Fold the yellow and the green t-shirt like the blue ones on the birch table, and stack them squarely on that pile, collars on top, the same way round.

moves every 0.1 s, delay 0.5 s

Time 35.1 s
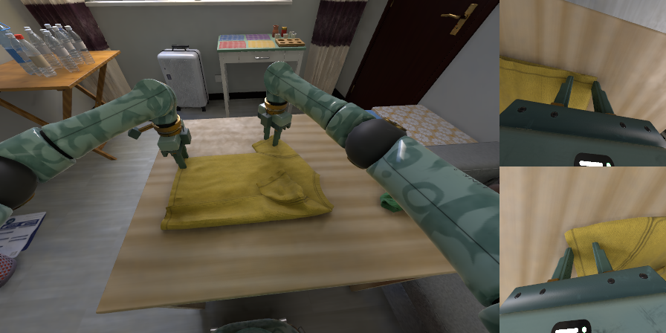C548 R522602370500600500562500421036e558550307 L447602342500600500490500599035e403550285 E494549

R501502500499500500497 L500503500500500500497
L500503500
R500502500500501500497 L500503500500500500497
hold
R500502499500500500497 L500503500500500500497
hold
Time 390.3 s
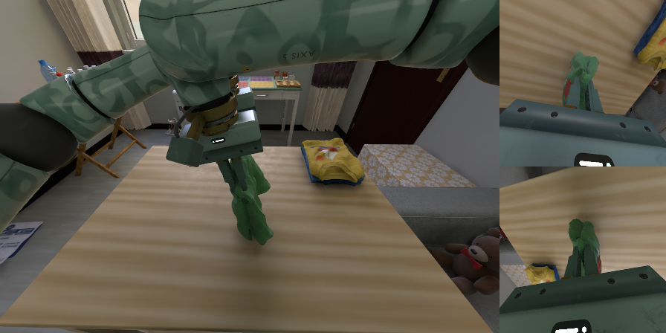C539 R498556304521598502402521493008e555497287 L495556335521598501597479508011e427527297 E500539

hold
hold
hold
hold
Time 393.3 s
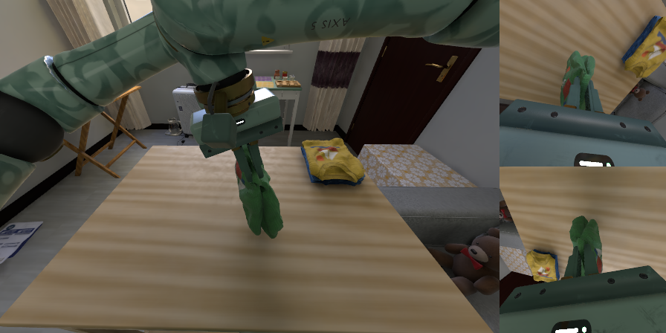C539 R505550305525597507407526475008e561494285 L496550335525597506593475526011e425523296 E500539

R512495502501487497500 L501495496501488498500
R513496502501487497500 L500495496501487498500
R513495503501486498500 L500495495501486498500
R513495503501486498500 L500495494501486498500
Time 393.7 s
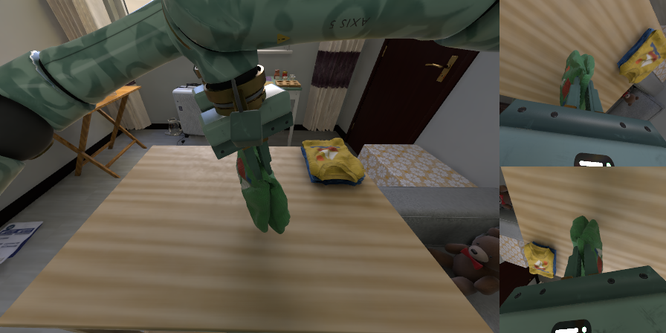C539 R508548305525596511411528464008e564494285 L496548334526596510589472537011e424522295 E500539

R514495504502485498500 L501494494502485498500
R513494505502485497500 L501494494502485497500
R513494505502485497500 L501494493502485498500
R513494505502485498500 L502494493502485498500
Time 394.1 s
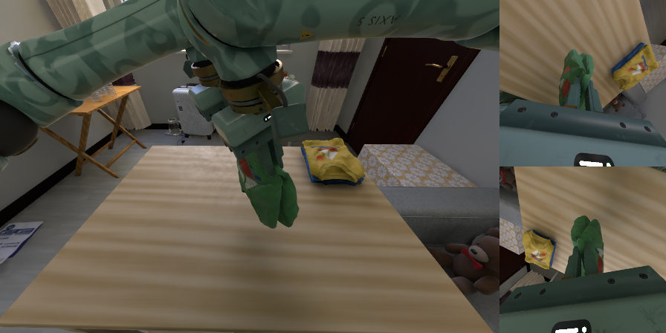C539 R513547306526595517420531449008e568495285 L496547332526595516580469551011e421519294 E500539

R514495505502484498500 L502494493502484498500
R513494506502484498500 L503494492502484498500
R512495506502484498500e518506498 L503494492502484498500
R511494506503485499500e517505497 L503495491502485498497
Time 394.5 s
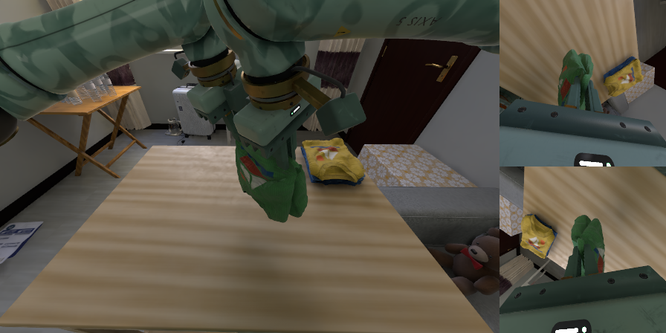C539 R518545308525594524433535434008e575497286 L496545330525594524566465566010e419516292 E500539

R511494506503485499500e518505496 L504495491502485499500
R510495506502486499500 L504494491503486499500
R509496506502486499500 L504495492503486499500
R508495506503486499500 L504495492502487499500
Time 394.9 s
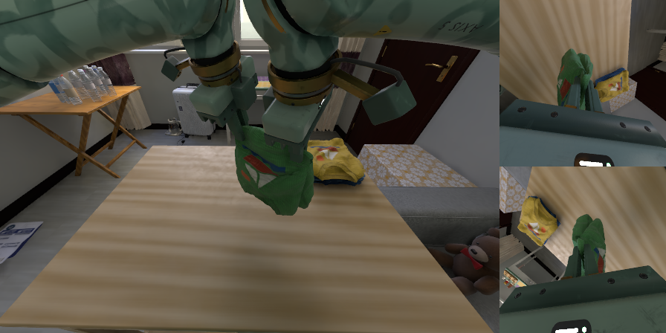C539 R524543311520592533453539421008e584501286 L498542327520592533546461580010e419509290 E500539

R508495505503487499500 L504495493502487499500
R508495505502488499500 L504495493502488500500
R507496505502489500500 L504496493502489500500
R505497505502490500500 L504496493502490500500
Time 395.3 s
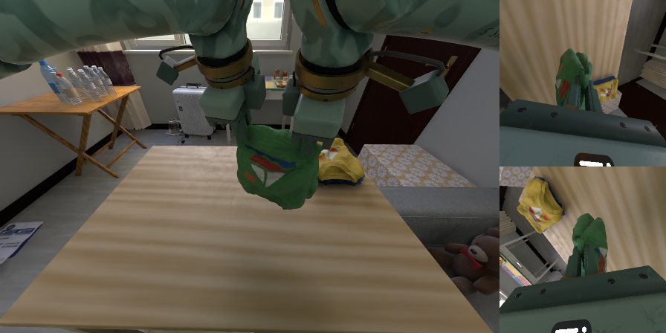C539 R529541314513591540471542414008e591505285 L499541324514590540528457586010e422502287 E500539

R504497504502491500500 L504496494502491500500
R504496504502492499500 L504496495501492500500
R504497503501493500500 L503497495501493499500
R503498502501494500500 L502498496501494499500
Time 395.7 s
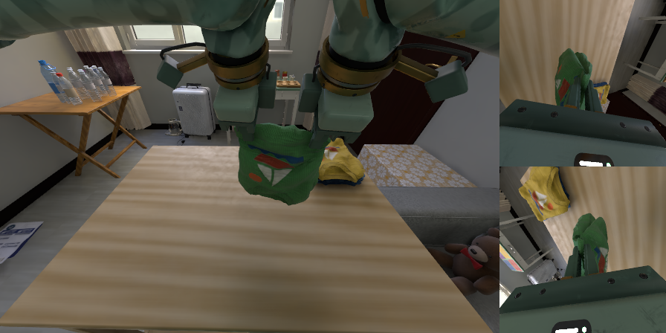C539 R531539316507589544486545412008e595509285 L501539322507589544514455588010e425497285 E500539

R501499501 L502498497
hold
hold
hold
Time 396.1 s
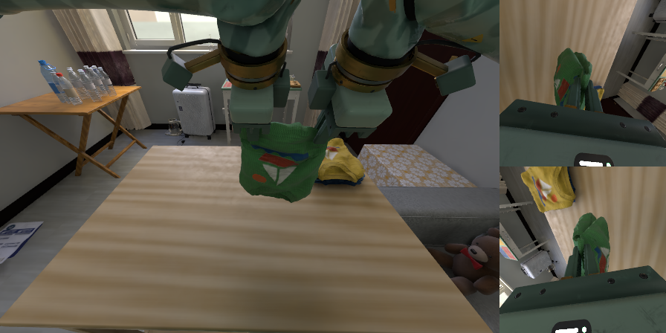C539 R533538318502588547497547412008e599514286 L502538319502588547503453588010e430492282 E500539

hold
hold
hold
B500497500
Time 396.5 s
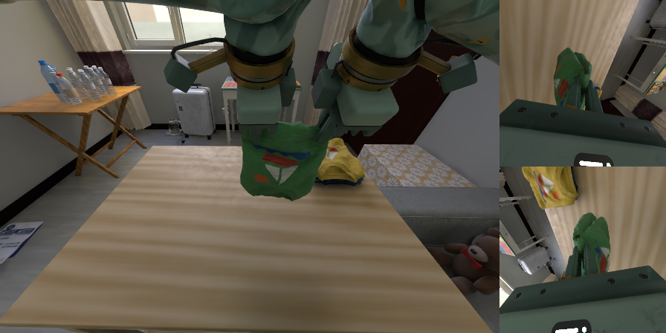C539 R534538319500588548500548412008e600516286 L503538319500588547499453588010e432490281 E500539

B502488500
B505475500
B507461500
L503500500500499501500 B508450500
B510442500
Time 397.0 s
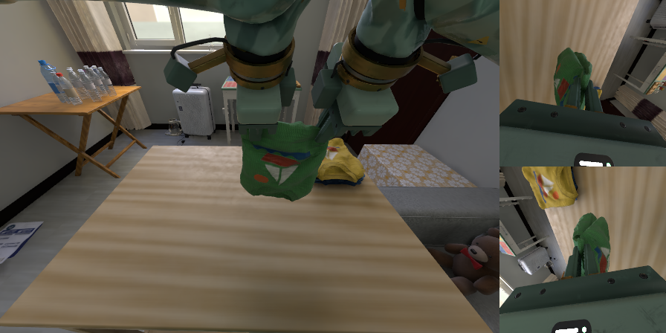C539 R534538319500588548500548412008e601516286 L503538319500588547499453588010e432491281 E500539

L501499499 B511438500
B511438499
L500500500 B510442499
B509449500
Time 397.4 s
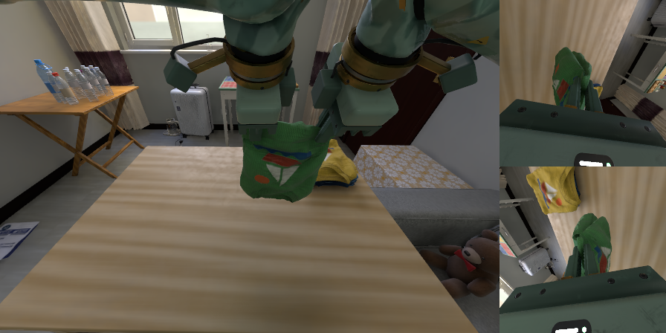C539 R534538319500588548500548412008e601516286 L503538319501588547499453588010e432491281 E500539

B507459500
B504472500
B502487500
hold
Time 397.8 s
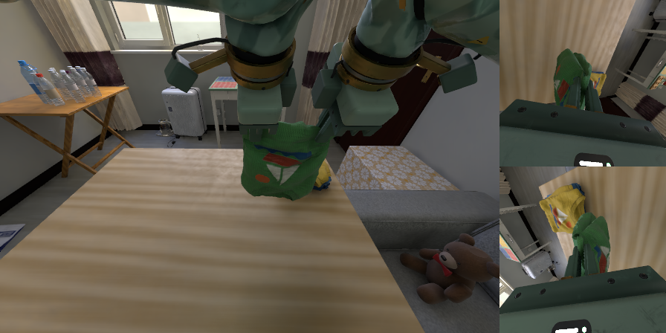C539 R534538319500588548500548412008e600516286 L503538319499588547499453588010e432490281 E500539

R497498499
hold
hold
hold
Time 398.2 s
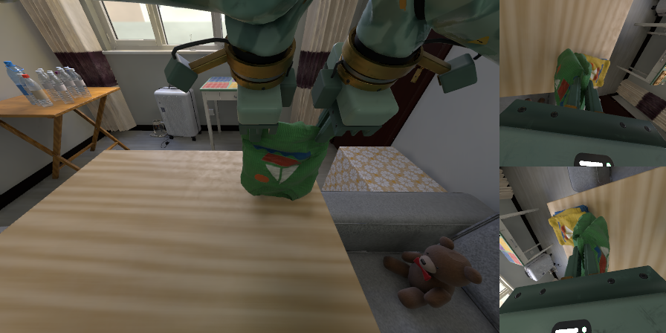C539 R534538319499588548500548412008e599516286 L503538319499588547499453588010e431490281 E500539

hold
hold
hold
hold
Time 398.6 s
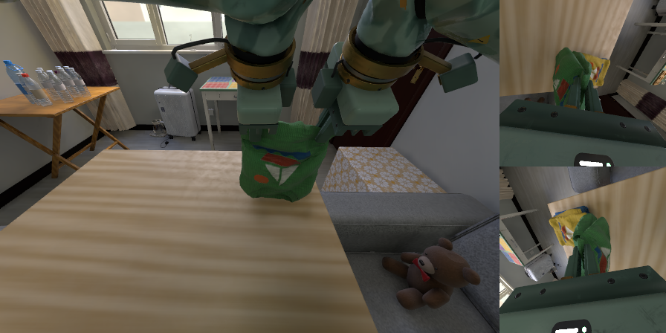C539 R534538319500588548500548412008e600516286 L503538319499588547499453588010e432490281 E500539

hold
hold
hold
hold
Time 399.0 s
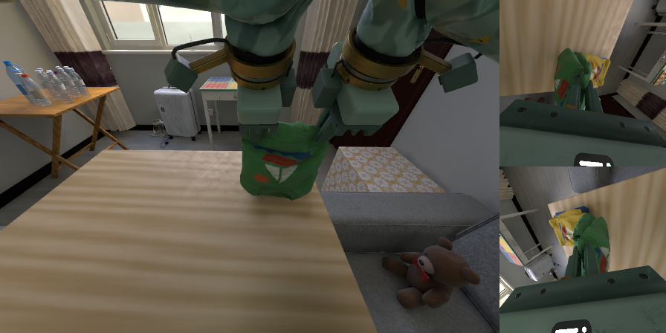C539 R534538319500588548500548412008e600516286 L503538319499588547499453588010e432490281 E500539

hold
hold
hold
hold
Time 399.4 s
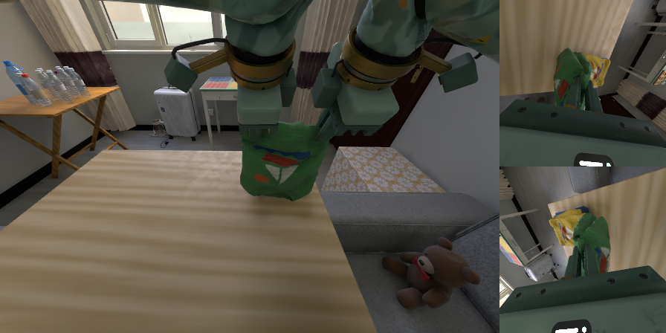C539 R534538319500588548500548412008e600516286 L503538319499588547499453588010e432490281 E500539

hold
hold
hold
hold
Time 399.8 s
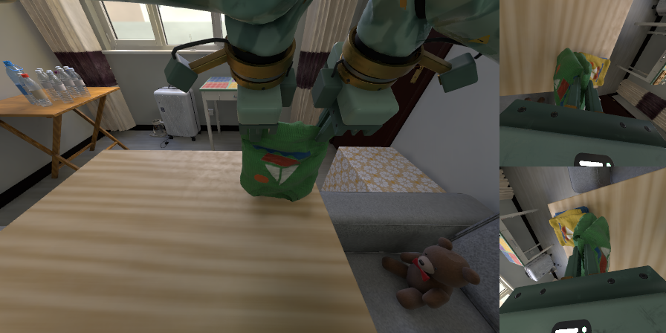C539 R534538319500588548500548412008e600516286 L503538319499588547499453588010e432490281 E500539

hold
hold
R501499501 L501499501
R501499503 L502499503
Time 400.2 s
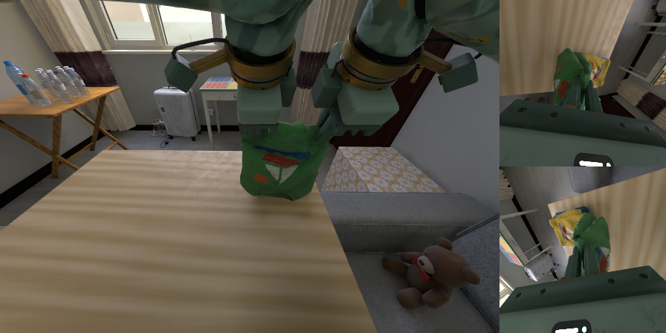C539 R534538319500588548500548412008e600516286 L503538319499588547499453588010e432490281 E500539

R502499505 L502500505
R502499506 L503500506
R503499507 L503500507
R504499508 L504501508
R504499509 L504501510
R504499510 L504501510501500500500
R503499510 L504502511
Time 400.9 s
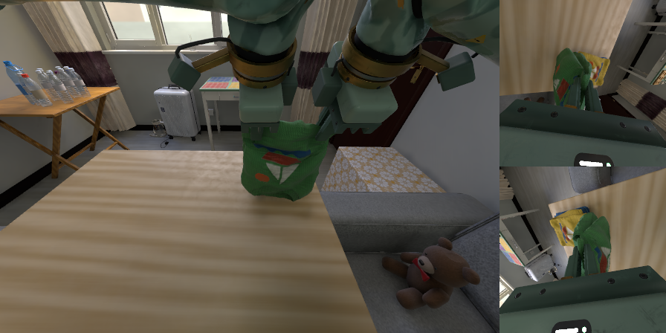C539 R535538321500588548500548412008e600517286 L503538320499588547499453588010e433491282 E500539

R503499511 L504503511
R503499512501499500500 L503503512
R503499512 L503503511
R503499511 L503503511
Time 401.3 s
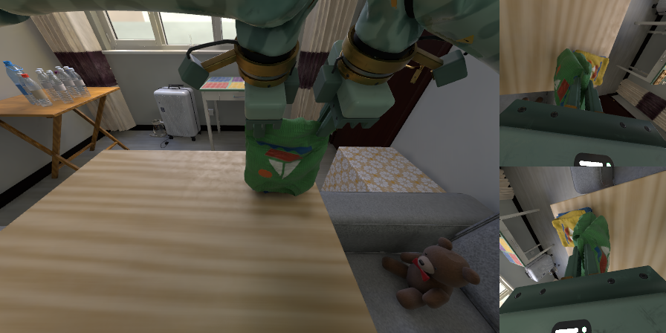C539 R536537324500588548500548412008e600518286 L505538324499588547499453588010e435492283 E500539

R502499511 L502503511
R501500511 L502504511
R501502510 L501505511
R501504509 L501506510
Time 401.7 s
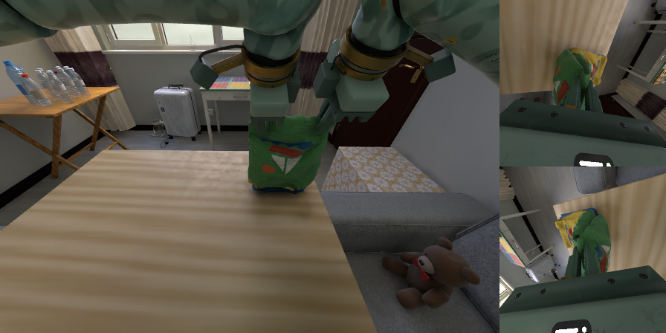C539 R537537329500588548501548412008e600520287 L507539329499588548499452588010e437495285 E500539

R501504509e496511505 L501506509
R501504508 L501506507
R501505508 L501506507
R501505506 L501505506
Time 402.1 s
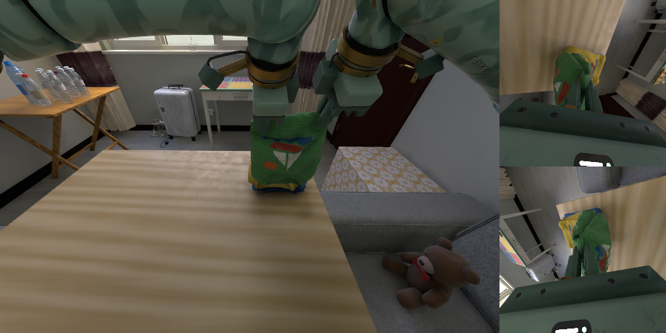C539 R538538334500588548501548412008e599523289 L508542334499588548499452588010e439498287 E500539

R500505505 L501505504
R500503504 L500504504
R500502503 L500503503
hold
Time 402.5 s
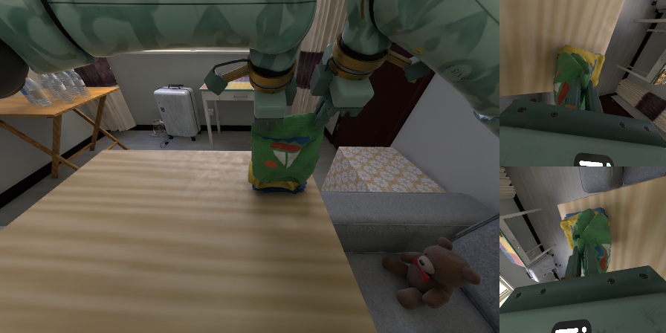C539 R539539338500588548501548412008e598526290 L508544338499588548499452588010e440500289 E500539

hold
hold
hold
hold
